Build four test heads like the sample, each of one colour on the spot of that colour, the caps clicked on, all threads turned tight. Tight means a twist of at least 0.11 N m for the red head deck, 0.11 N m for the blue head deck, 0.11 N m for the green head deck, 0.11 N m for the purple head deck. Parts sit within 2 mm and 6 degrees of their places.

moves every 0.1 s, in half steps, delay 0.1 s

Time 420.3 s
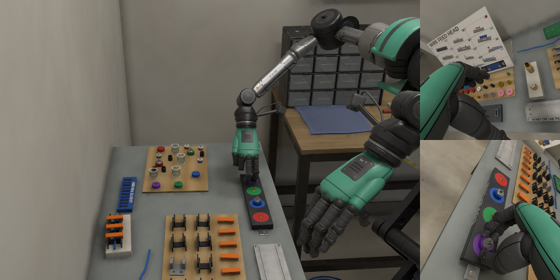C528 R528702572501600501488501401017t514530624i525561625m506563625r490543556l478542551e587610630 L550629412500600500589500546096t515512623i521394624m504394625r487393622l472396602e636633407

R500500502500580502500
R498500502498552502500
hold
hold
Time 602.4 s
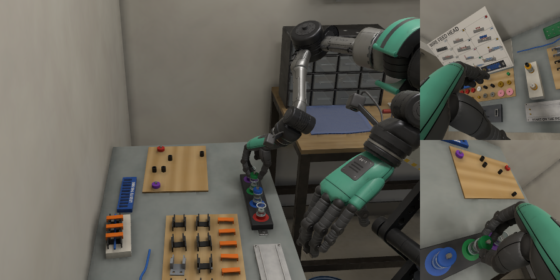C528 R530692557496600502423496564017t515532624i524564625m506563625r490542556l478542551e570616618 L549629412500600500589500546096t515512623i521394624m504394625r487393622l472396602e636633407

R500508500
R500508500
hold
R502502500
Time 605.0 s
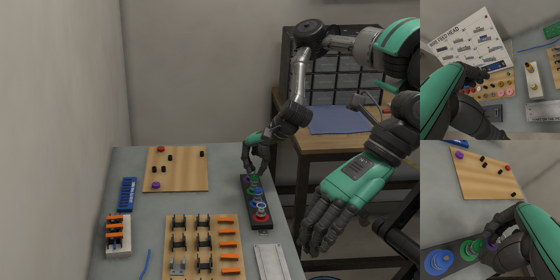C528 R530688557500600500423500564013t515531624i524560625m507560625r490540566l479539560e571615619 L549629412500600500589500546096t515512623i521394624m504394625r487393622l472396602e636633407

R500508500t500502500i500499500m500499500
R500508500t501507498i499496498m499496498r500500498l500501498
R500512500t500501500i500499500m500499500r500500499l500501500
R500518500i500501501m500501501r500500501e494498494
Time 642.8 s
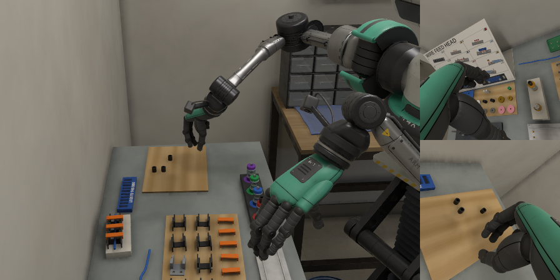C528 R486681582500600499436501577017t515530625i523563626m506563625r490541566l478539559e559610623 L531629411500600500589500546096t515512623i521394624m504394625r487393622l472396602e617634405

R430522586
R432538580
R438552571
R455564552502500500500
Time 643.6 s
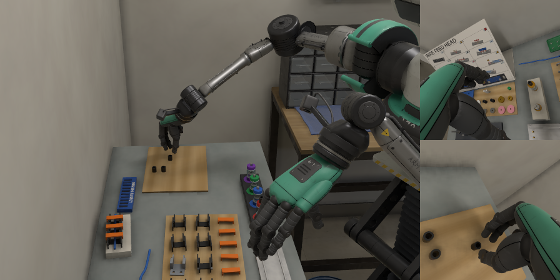C528 R467698606501600500436500576017t515530625i523563626m506563625r490541566l478539559e554612619 L530629411500600500589500546096t515512623i521394624m504394625r487393622l472396602e617634405

R502508498
hold
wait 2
R500512500
R500524500
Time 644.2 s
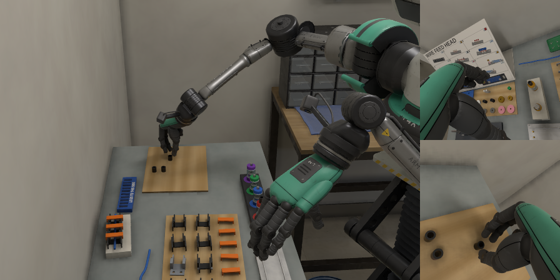C528 R467700606500600500436500577017t515530625i523563626m506563625r490541566l478539559e552612618 L531629411500600500589500546096t515512623i521394624m504394625r487393622l472396602e617633405

R500526500
R498516498
R500508500
R500502500
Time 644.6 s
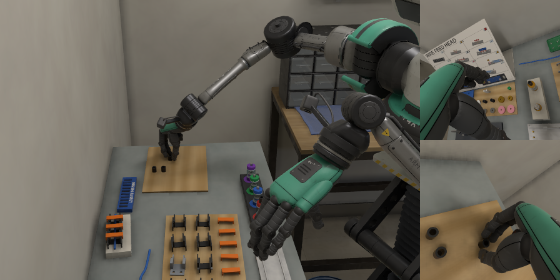C528 R467704606500600500436500577017t515530625i523563626m506563625r490541566l478539559e551612616 L530629411500600500589500546096t515512623i521394624m504394625r487393622l472396602e617633405

hold
hold
Rt500504500i500495500m500497500
R500498500t500507500i500493500m500495500
Ri500493500m500495500
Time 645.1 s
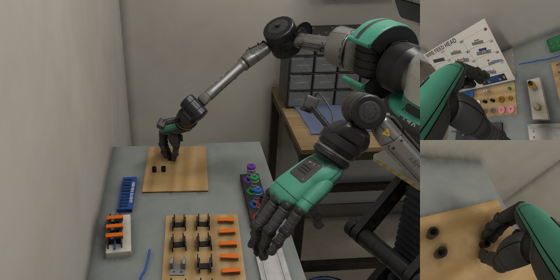C528 R467705606500600500436500577016t515531625i523562626m506562625r490541566l478539559e551613616 L531629411500600500589500546096t515512623i521394624m504394625r487393622l472396602e617633405

Ri500494500m500495500
Rt501501499i500498499m500495500
Rm500495500
Rt501505499i499495499m500499500
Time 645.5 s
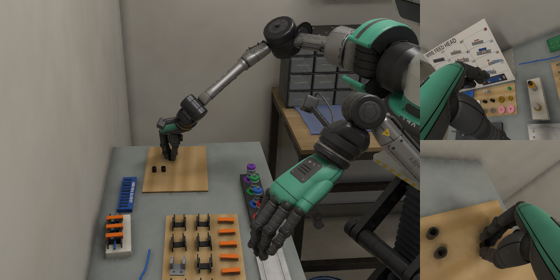C528 R467705606500600500436500577007t514535625i524556627m506556626r490541566l478539559e551613616 L531629411500600500589500546096t515512623i521394624m504394625r487393622l472396602e617633405

Rt501510498i499492499m500499499r500500499l501500499
R500496500t500511497i499492498m500499498r500500497l501500497
R500480500m500498498
R502460500t502509497m500497498r500500497l501500497
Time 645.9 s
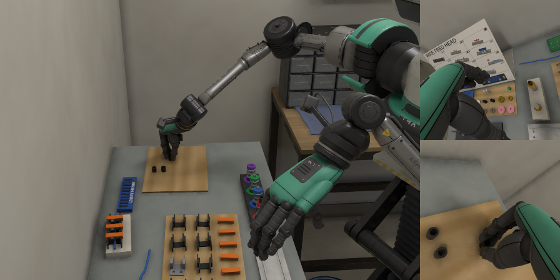C528 R467704606500600500436500577005t514536625i525555627m506556626r490541564l479539558e551612616 L531629411500600500589500546096t515512623i521394624m504394625r487393622l472396602e617633405

R508436494500504500500m500496498r500500497
R517420485500510500500l500501498
R536416464500514500500t503509498r500501497l500501498
R555426445500514500500
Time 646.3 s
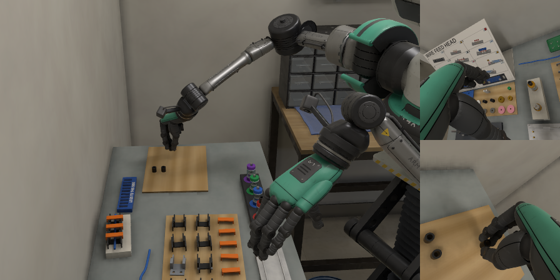C528 R468693604500600500438500578004t513536624i525554626m506556625r490540561l479539555e555611620 L531629411500600500589500546096t515512623i521394624m504394625r487393622l472396602e617633405

R572446428500514500500l500501498
R580464422500514498500r499501498
R584480418500516498500
R584490416500516498500
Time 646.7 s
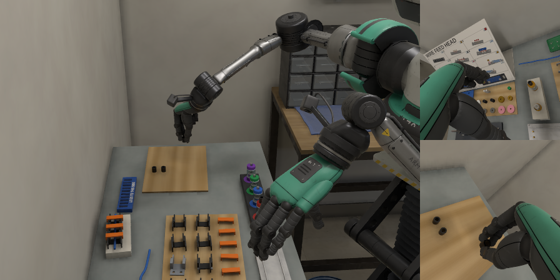C528 R481681592499600500446499584004t514536625i525555627m506556625r490542558l479541553e559610623 L531629411500600500589500546096t515512623i521394624m504394625r487393622l472396602e617633405

R586498414500514498500
R586502414498514498500
R586502414498514498500
R586502414500516498500
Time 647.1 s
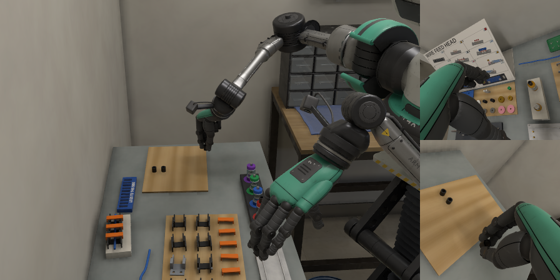C528 R498680575499600500455499589004t514536625i525555627m506556625r490542557l479541552e556610620 L531629411500600500589500546096t515512623i521394624m504394625r487393622l472396602e617633405

R588504413500516498500e450492452
R588504413500516498500t504510497i498493497
R586506414500514498500
R584510416500514498500
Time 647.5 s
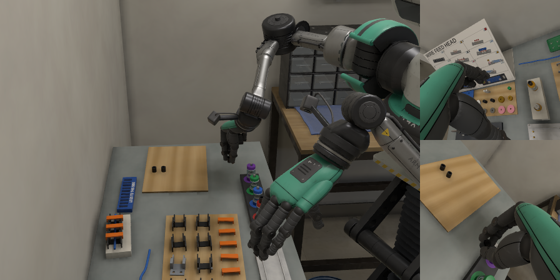C528 R514680558499600500464499593004t514536625i525555626m506556625r490542557l479541552e546609612 L531629411500600500589500546096t515512623i521394624m504394625r487393622l472396602e617634405

R574516426498512498500e452504424
R561520441498512498500e460494430
R538526464e473492449
R517526483500504498500
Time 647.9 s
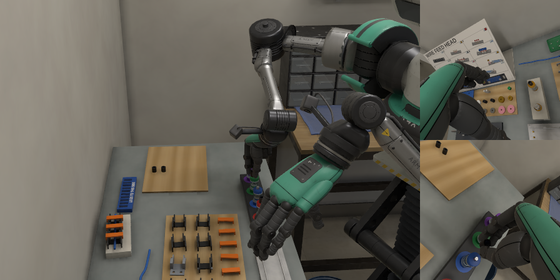C528 R529683543499600500473499596004t515536625i525555626m506556625r490542557l479541552e537609598 L531629411500600500589500546096t515512623i521394624m504394625r487393622l472396602e617633405

R506518496
hold
hold
hold
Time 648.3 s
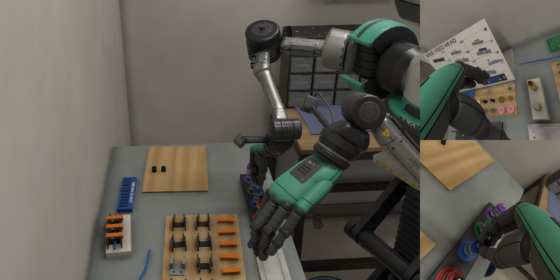C528 R531686541500600500474500597004t515536625i525555626m506556625r490542557l479541552e535609594 L530629411500600500589500546096t515512623i521394624m504394625r487393622l472396602e617634405

R500506500502500502500
R500510500506500506500
R500510500
R500506498
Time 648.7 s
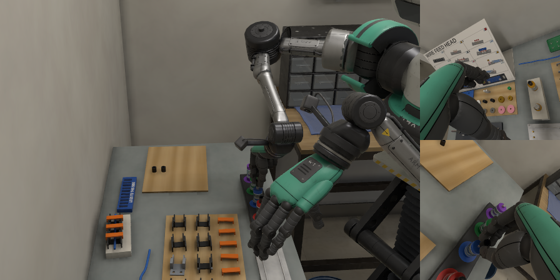C528 R531687541498600503474497597004t515536625i525555626m506556625r490542557l479541552e534610592 L531629411500600500589500546096t515512623i521394624m504394625r487393622l472396602e617634405

R500506500
R502508500
R502510500
R500510500
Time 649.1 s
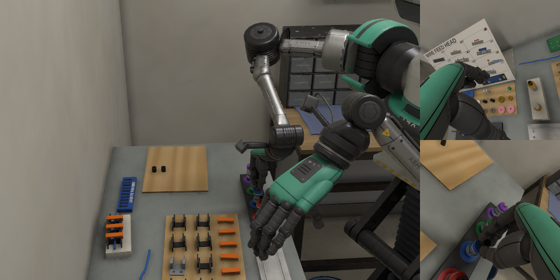C528 R531689541497600503474496597004t515536625i525555626m506556625r490542557l479541552e534610591 L531629411500600500589500546096t515512623i521394624m504394625r487393622l472396602e617634405

hold
hold
hold
R500500500500502500500t501505499i499496499m500499500
Rt500501500i500499500m500499500
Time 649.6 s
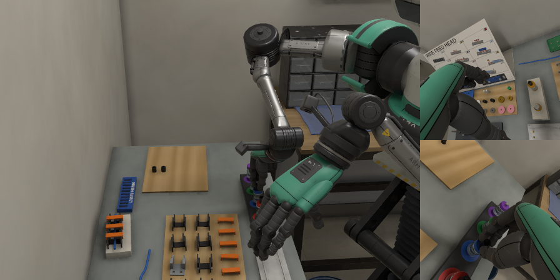C528 R531690541497600503474496597004t515536625i525555626m506555625r490542557l479541552e534611591 L531629411500600500589500546096t515512623i521394624m504394625r487393622l472396602e617634405

Rt500499500i500501500m500501500
R500498500t500499500i500502500m500502500
R500496500t500498500i499502500m500503500
R500490500t500497500i500503500m500503500
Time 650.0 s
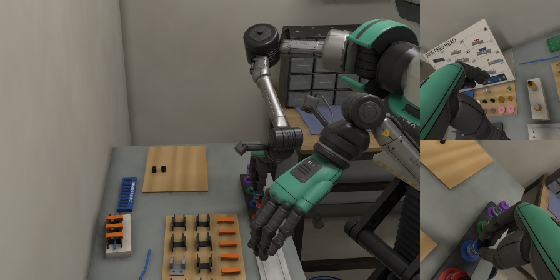C528 R531690541497600503475496597008t514534625i526557627m506557625r490542557l479541552e534611591 L531629411500600500589500546096t515512623i521394624m504394625r487393622l472396602e617634405

R500476502t501495499i499507499m500506500r500499502l500499502e502484504
R494464506500498500500t501497499i499506499m500504500r500499504l500499504e505468510
R469462522i499503499l500499503e514468531
R442470541e522478547
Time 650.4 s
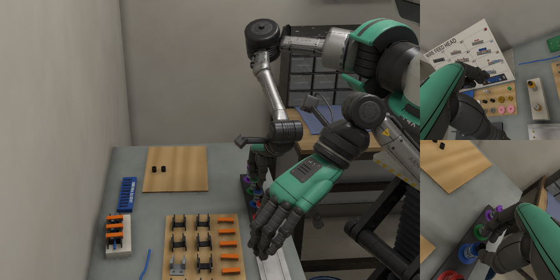C528 R530685542497600503474496597018t515530624i524563626m506563625r490541560l478540555e534608592 L531629411500600500589500546096t515512623i521394624m504394625r487393622l472396602e617633405

R419480558t500501500r500500502l500500502e531488561
R407488565498500498500
R401492569r500500502
R401498569r500500502l501500502
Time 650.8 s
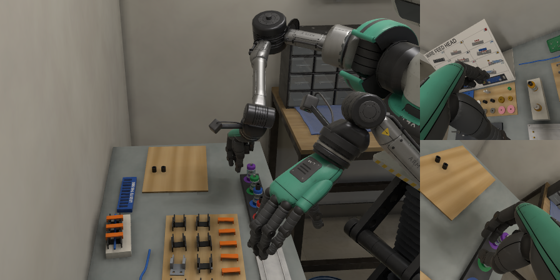C528 R514681553499600502474498597017t515531624i524563625m506563625r490541563l478540557e540605602 L530629411500600500589500546096t515512623i521394624m504394625r487393622l472396602e617633405

R401498569r500500502
R401498569r500500502
R401502569500500500500
R401504569r500499501
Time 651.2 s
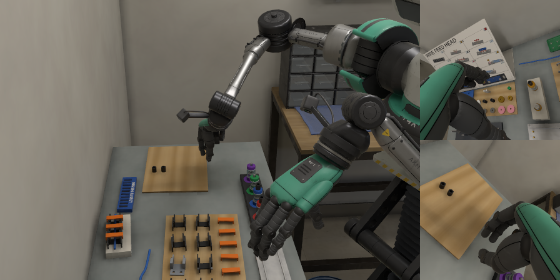C528 R494681567499600502474498597017t515531624i524563625m506563625r490541565l479540559e544606609 L531629411500600500589500546096t515512623i521394624m504394625r487393622l472396602e617633405

R401512567
R403520565500500500500
R409538561498500500500
R417554556
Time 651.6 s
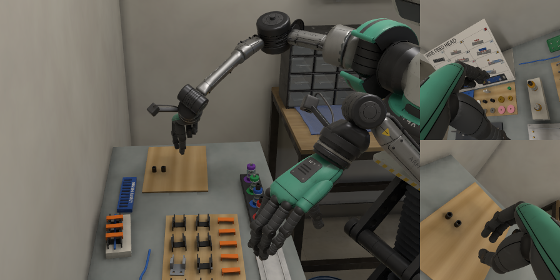C528 R475684581501600501474499597017t515531624i524563625m506563625r490540566l479540559e543606608 L531629411500600500589500546096t515512623i521394624m504394625r487393622l472396602e617633405

R440566539
R461568524
R482556509
R492538502
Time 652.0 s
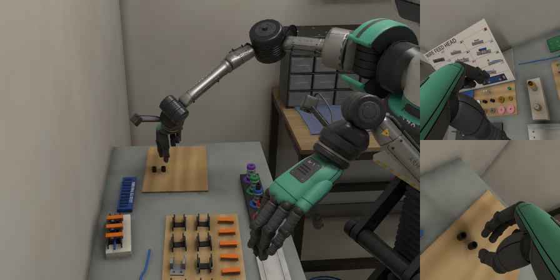C528 R464697588501600500474500597017t515531624i524563625m506563625r490540566l479540559e539611601 L530629411500600500589500546096t515512623i521394624m504394625r487393622l472396602e617633405

R498518500
hold
hold
R502500498
hold
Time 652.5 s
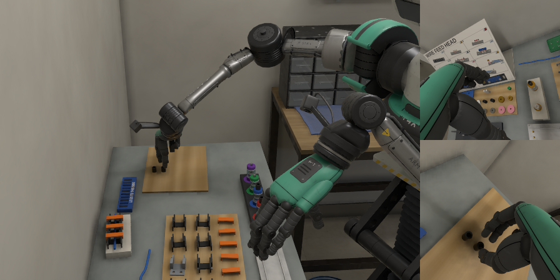C528 R463700589500600500474500597017t515531624i524563625m506563625r490540566l479540559e538613599 L531629411500600500589500546096t515512623i521394624m504394625r487393622l472396602e617633405

R500506498
R498518498
R500524498
R500520500
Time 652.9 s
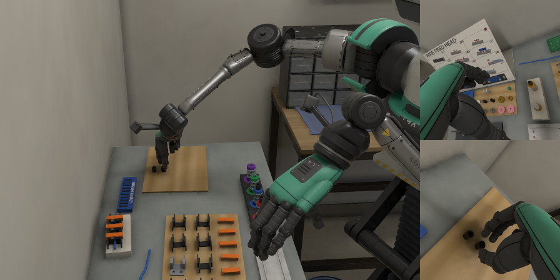C528 R463702588500600500474500597017t515531624i524563625m506563625r490540566l479540559e537613598 L531629411500600500589500546096t515512623i521394624m504394625r487393622l472396602e617633405

R500512500
hold
hold
hold
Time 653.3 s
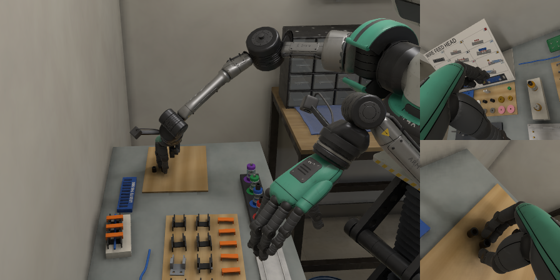C528 R463705588500600500474500597017t515531624i524563625m506563625r490540566l479540559e537615597 L531629411500600500589500546096t515512623i521394624m504394625r487393622l472396602e617633405

Rt500504500i500495500m500495500
hold
Rt500504500i500495500m500495500
Rt500504500i500495500m500495500
Rt500499500i499500500m500495500
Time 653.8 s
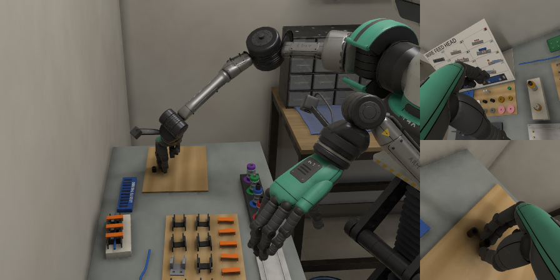C528 R463705588500600500474500597009t515534624i524559626m506558625r490540566l479540559e537615597 L531629411500600500589500546096t515512623i521394624m504394625r487393622l472396602e617633405

Rm500494500
Rt500505499i499497499m500499499
Rt501510498i500494499m500499499r500501498l500500498
R500490500t500507498i500496499m500501499r500500497
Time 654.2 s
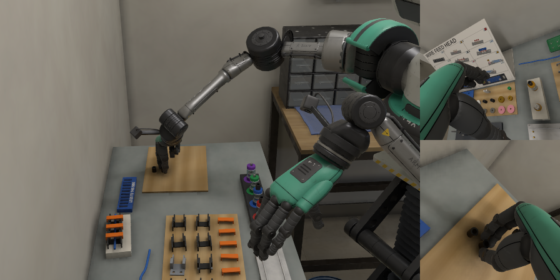C528 R463705588500600500474500597007t515533625i523558625m507553626r490540566l479540559e537615597 L531629411500600500589500546096t515512623i521394624m504394625r487393622l472396602e617633405

R500472500m500499499r500500497l500500497e504480508
R504450498i499496499m499498499r500500497
R512430495500502500500t501505499l500501498
R531422488500506500500t502505499r500501498
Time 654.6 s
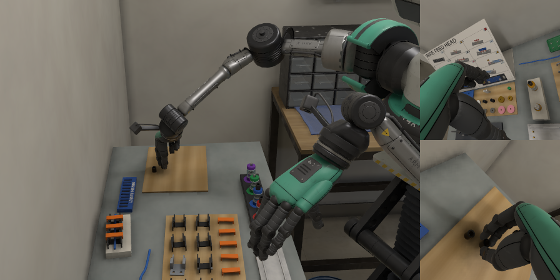C528 R463700588500600500474500597006t514535624i524557626m506555625r490540562l478540556e537612599 L530629411500600500589500546096t515512623i521394624m504394625r487393622l472396602e617633405

R555422475502508500500t502506499m500498499r500501498l501501499
R576434464502506500500t502507498i499495498r500501498l501500499
R588452457502506500500t502508498i498494498m500497499r500501498l500500498
R598470455502506500500r500501498
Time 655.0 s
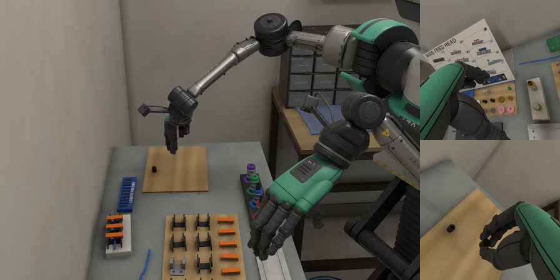C528 R473685583499600501478499598005t515536624i524557626m506555625r490541560l479541554e542607607 L531629411500600500589500546096t515512623i521394624m504394625r487393622l472396602e617633405

R600484453502508500500
R602492453500508500500i499494498
R602498453500508500500
R604502451500506498500
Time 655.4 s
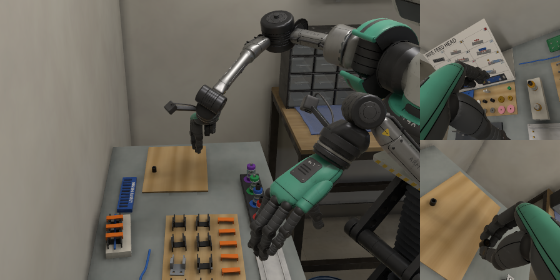C528 R492680574498600502483498598005t515536624i524557626m506554625r490542558l478541553e547607612 L531629411500600500589500546096t515512623i521394624m504394625r487393622l472396602e617633405

R604504451502506498500e494496494
R604506451502508498500
R604508451502508500500
R596512455500506500500
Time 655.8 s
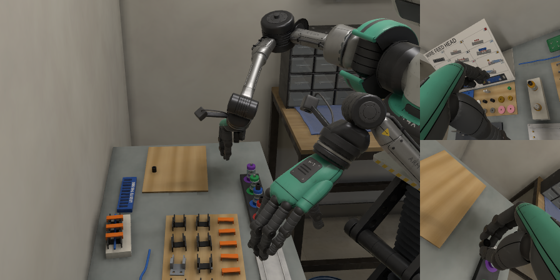C528 R512681565497600503487497599005t515536624i524557626m506554625r490542558l478541553e546607611 L531629411500600500589500546096t515512623i521394624m504394625r487393622l472396602e617634405

R580518462500506500500
R557522475
R531526486
R512522495t501507498m500498499
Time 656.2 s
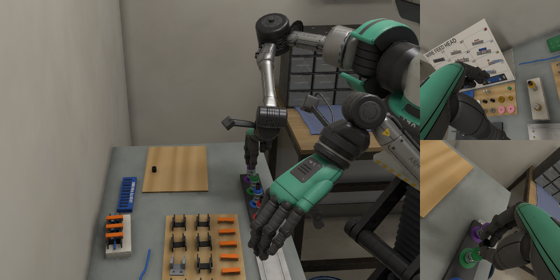C528 R528684557496600504491496600005t515536624i524557626m506554625r490542558l478541553e542608607 L531629411500600500589500546096t515512623i521394624m504394625r487393622l472396602e617633405

Rt501505498i499495498m500499499
Rr500500501
Rl501500501
Rt502506499
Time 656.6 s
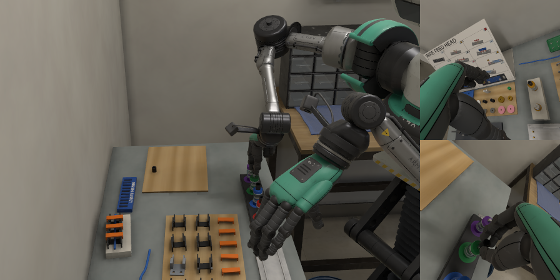C528 R530687557497600504491496600005t515535624i524556626m506554625r490542558l478541553e542609606 L530629411500600500589500546096t515512623i521394624m504394625r487393622l472396602e617634405

R500500500
R500502500
R500504500500500502500
R500506500500500504500
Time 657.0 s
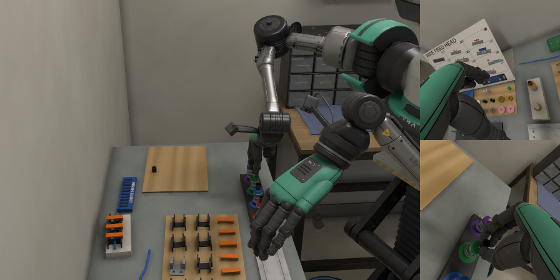C528 R530687557497600504491496600005t515535625i524557626m506554625r490542559l479541554e542609606 L531629411500600500589500546096t515512623i521394624m504394625r487393622l472396602e617634405

R502506500
R502508500
R500508500
R500508500
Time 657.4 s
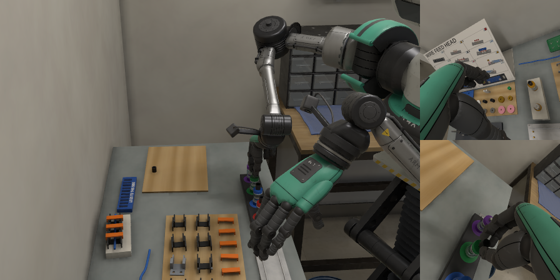C528 R530688557495600504491496600005t515535625i524557626m506554625r490542559l479541554e541609605 L531629411500600500589500546096t515512623i521394624m504394625r487393622l472396602e617634405

R500508500
hold
R500502500
hold
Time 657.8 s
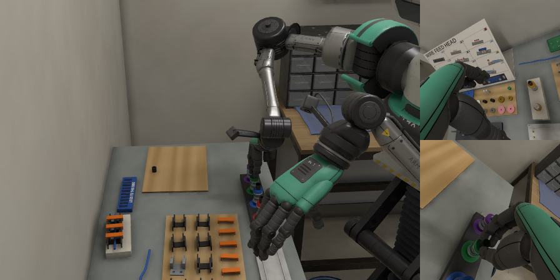C528 R530690557496600504491496600005t515535625i524557626m506554625r490542559l479541554e541610605 L531629411500600500589500546096t515512623i521394624m504394625r487393622l472396602e617634405

hold
Rt501503499i499498499
R500498500500498500500t500499500i500499500m500499500
Ri500501500m500501500
Rt500499500i500502500m500502500
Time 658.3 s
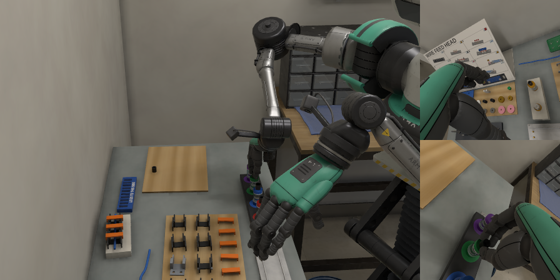C528 R530690556496600504491496600006t515534625i524557626m506554625r490542559l479541554e541610605 L531629411500600500589500546096t515512623i521394624m504394625r487393622l472396602e617634405

R500496500t500498500i500502500m500503500
R500490500t500497500i500503500m500504500
R500476500t500497500i500504500m500506500r500500502l500500502
R492464504500502500500m500505500r500498503l500500503
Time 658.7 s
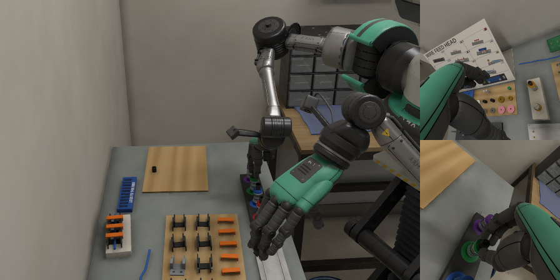C528 R530689556495600504490496599012t515532625i524560626m506557625r490542559l479541554e541610605 L531629411500600500589500546096t515512623i521394624m504394625r487393622l472396602e617634405

R467464516500500498500r500498504
R435472527500498498500r500498503
R410482539500494498500r500500502l500500502
R398488543500494500500i499500500r500500502e515488519
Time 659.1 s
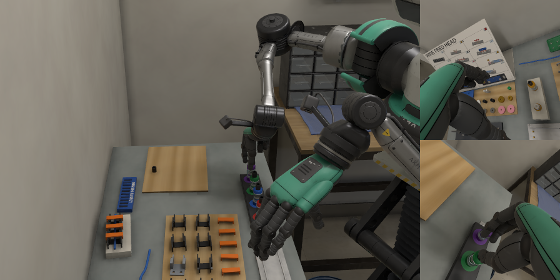C528 R524683559497600503490496599017t515530625i524563626m506562625r490540563l478541557e544608609 L531629411500600500589500546096t515512623i521394624m504394625r487393622l472396602e617634405

R394492545498494500500t500501500
R394496545498494500500l500499501
R392498546500494500500r500500501
R392500546500492500500
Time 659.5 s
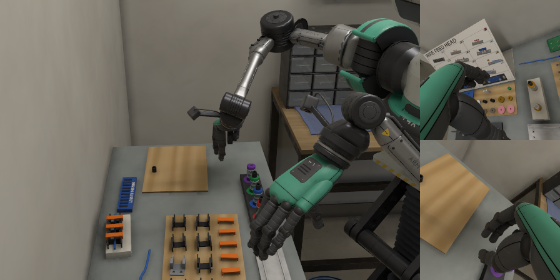C528 R503681568498600502486498599017t515531625i523563626m506562625r490540565l478540558e546607611 L531629411500600500589500546096t515512623i521394624m504394625r487393622l472396602e617633405

R392502546500492500500l501499501
R392504546500492500500
R392512546498494500500
R396522543498494500500
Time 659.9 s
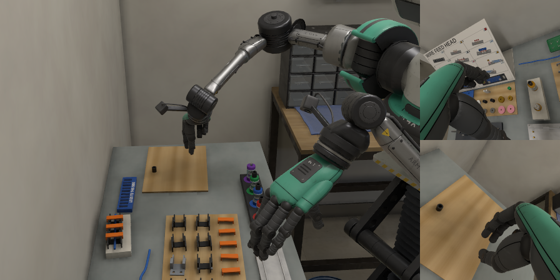C528 R482681577499600502481498598017t515531625i523563626m506562625r490540566l479539560e544606608 L531629411500600500589500546096t515512623i521394624m504394625r487393622l472396602e617633405

R402540541500494500500
R412556535500492500500e465518442
R435566525
R459566516500494502500
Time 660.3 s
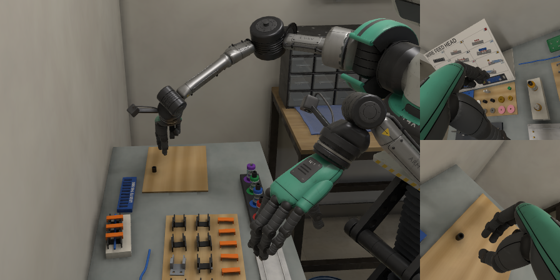C528 R462689586501600501477500597017t515531625i523563626m506562625r490540566l479539560e537609599 L531629411500600500589500546096t515512623i521394624m504394625r487393622l472396602e617633405

R480554507
R494538502
R500520500
hold
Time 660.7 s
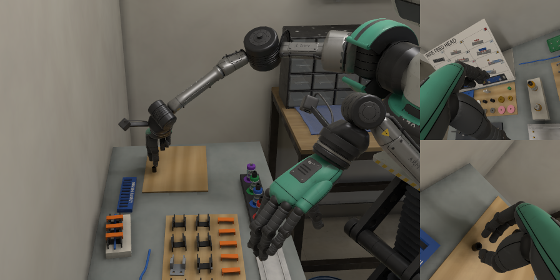C528 R456699588500600501475500597017t515531625i523563626m506562625r490540566l479539560e534614592 L530629411500600500589500546096t515512623i521394624m504394625r487393622l472396602e617633405

R500500498498500500500
hold
hold
R500512500
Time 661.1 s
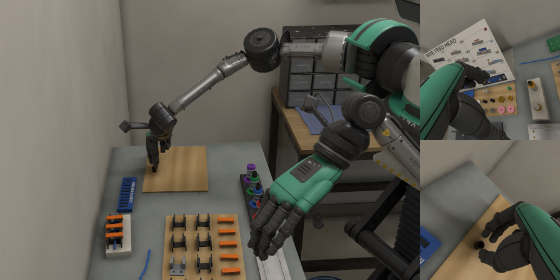C528 R456700588500600500475500597017t515531625i523563626m506562625r490540566l479539560e534614592 L531629411500600500589500546096t515512623i521394624m504394625r487393622l472396602e617633405

R498522500
R498524498
R498516498
R500508500
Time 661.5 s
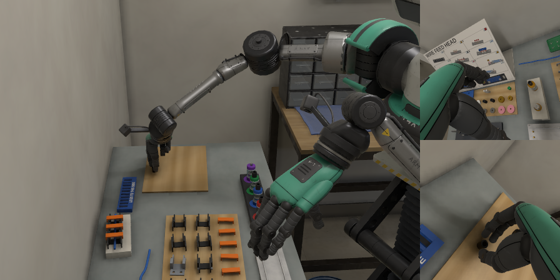C528 R456704588500600500475500597017t515531625i523563626m506562625r490540566l479539560e534616591 L531629411500600500589500546096t515512623i521394624m504394625r487393622l472396602e617633405

hold
hold
hold
Rt500504500i500496500m500498501
Rt500506500i500494500m500496501
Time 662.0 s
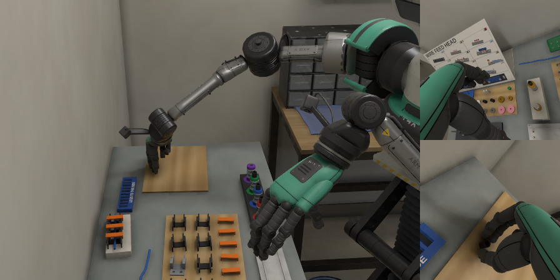C528 R456705588500600500475500597017t515531625i523563626m506562625r490540566l479539560e534617590 L531629411500600500589500546096t515512623i521394624m504394625r487393622l472396602e617633405

Rt500506500i500494500m500495500
Rt500506499i500493499m500494499
Rt500500499i500499499m500494499
Rm500497500
